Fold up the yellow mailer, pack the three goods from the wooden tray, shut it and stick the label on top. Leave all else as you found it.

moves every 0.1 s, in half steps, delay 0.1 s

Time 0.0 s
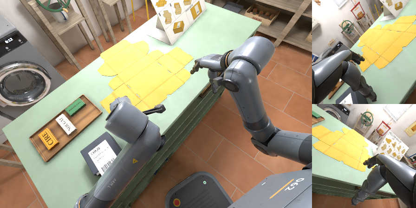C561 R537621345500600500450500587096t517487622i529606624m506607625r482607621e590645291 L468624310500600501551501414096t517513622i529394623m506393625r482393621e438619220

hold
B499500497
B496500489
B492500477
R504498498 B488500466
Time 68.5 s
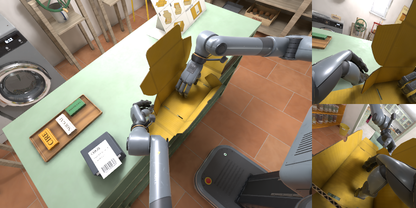C561 R527655360499600500433499426069t517503623i527590624m506588624r484590621e629620379 L483649334551558564578499438004t516463623i524443624m506443624r487443621e500598206

L566506507500478500500
L568506521500474500500
L563504534500474500500
L558504548502478500500t501500500
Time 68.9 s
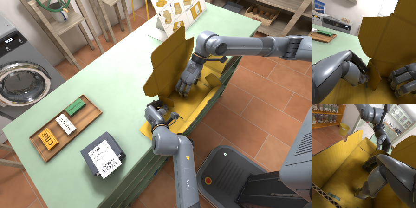C561 R527655360498600500433499426069t517503623i527590624m506588624r484590621e629620379 L497649335539558571588500452007t516466624i524443624m506443624r487443621e517623201

L547504555500482500500t501498500
L532504545500488498500
hold
L499506508t500499500
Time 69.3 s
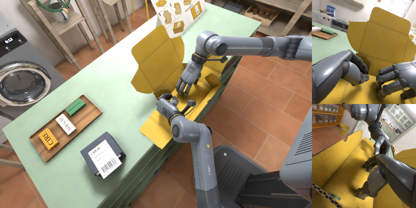C561 R527655360499600500433499426069t517503623i528590624m506588623r484590621e629620379 L505649344530557576593500463005t517465624i524443624m506443624r487443621e532639212

hold
L496504504498500500500
Lm500500501
hold
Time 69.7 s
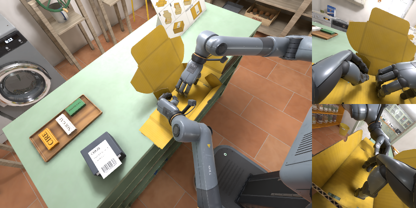C561 R527655360499600500433499426069t516503623i528590624m506588624r484590621e629620379 L505649344530558576593500464004t517464624i524443624m506443624r487443621e532639212

hold
hold
Lm500499500
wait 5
Lm500499500
L483504486500510500500
L466500456500526500500i500499500m500498500r500499500e428422433
L451490429500532498500t500506500i501493500m500494500r499493500e412380411
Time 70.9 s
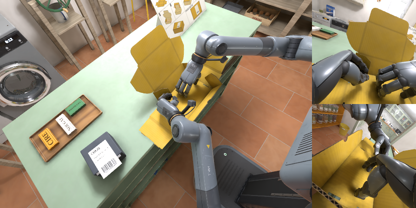C561 R527655360499600500433499426069t516503623i528590624m506588624r484590621e629620379 L505649343532558575592500461005t517464624i524443624m506443625r487443621e530638210

L446480416500526498500t500512500i501487500m500489500r499489500e426360412
L452476417500520504500t500516500i502484500m500485500r499485500e451362423
L463472424501516514500t500513500i501488500m500488500r499488500e476378437
L480476444502514520500e492408455
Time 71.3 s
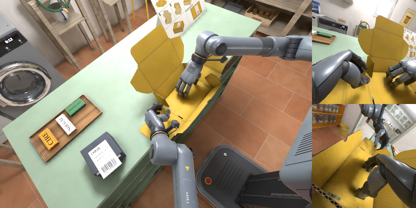C561 R527655360498600500433499426069t517503623i527590624m506588624r484590621e629620379 L496645325545558567582502443026t517474624i525432624m506432625r486432621e515610192

L493484465503516526500
L502488480505520531500
L504490484505520533500
L506490484503520532500
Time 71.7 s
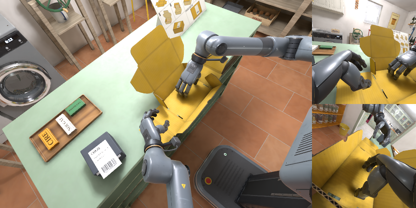C561 R527655360499600500433499426069t517503623i527590624m506588624r484590621e629621379 L494640315541565564572519434040t517481624i526425624m506425625r485425621e515595184

L510488485503520530500
L512488485505518531500
L514488485505518533500
L518490484507516533500
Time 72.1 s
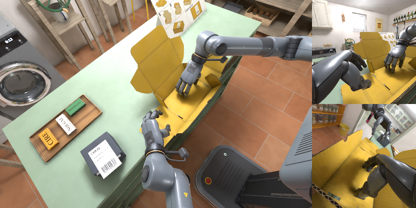C561 R527655360499600500433499426070t517503623i528590624m506588624r484590621e629621379 L496637310533572561555538426040t517482624i526425624m506425625r485425621e517590181

L524492484509514533500
L530496483511512531500
L534500483513508531500
L538504484517506532500
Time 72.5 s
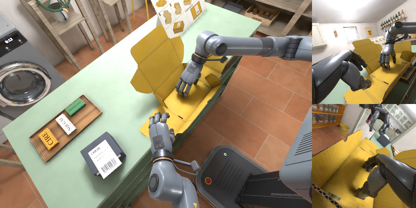C561 R527655360499600500433499426070t517503623i528590624m506588624r484590621e629621379 L502635306520575563535555424040t517482624i526425624m506425625r485425621e524592176

L540506482517504532500
L542510482519502532500
L544514484519504530500
L546528505520510524500
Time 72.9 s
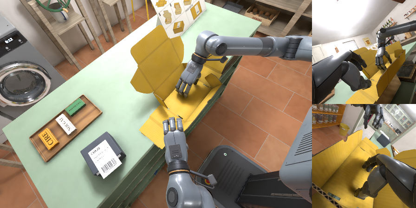C561 R527655360499600500433499426070t517503623i528590624m506588624r484590621e629621379 L511635301502569573516572432040t517482624i526425624m506425625r485425621e542603170

L547548531519516516500
L521540548513520507500
L481512548506524501500
L459494544500530498500
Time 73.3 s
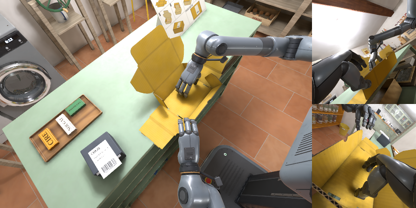C561 R527655360498600500433499426070t516503623i528590624m506588624r484590621e629621379 L520642305501558582499582442040t517482624i526425624m506425625r485425621e547614173

L462486540498536498500
L472484539498538500500
L482486542498536500500
L491488545500536498500t500497500
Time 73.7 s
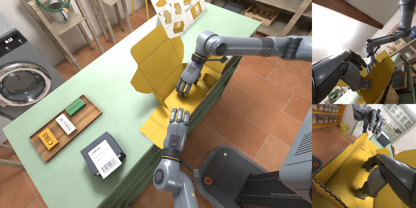C561 R527655360498600500433499426070t516503623i528590624m506588624r484590621e629621379 L515639313522557579484582445042t517484624i526425624m506425625r485425621e523609184

L501492548500538498500
L504496539498528500500t500496499
L502498520498512500500t500495499
Lt500495499
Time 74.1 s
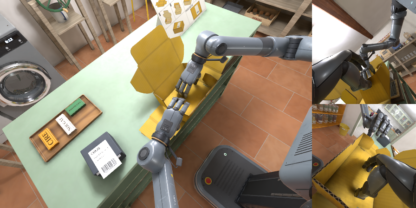C561 R527655360499600500433499426070t517503623i527590624m506588623r484590621e629621379 L516637321541558570471582450042t517484624i526425624m506425625r485425621e509607197

hold
L495502506500500500500t500496500
hold
L510504519500506500500
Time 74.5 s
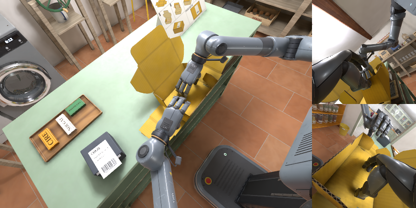C561 R527655360498600500433499426070t517503623i528590624m506588624r484590621e629621379 L516637322542558570470582450040t517482623i526425624m506425625r485425621e508607198

L530506537500514498500
L544510541500512498500
L549516529500506500500
L537514514t501499500
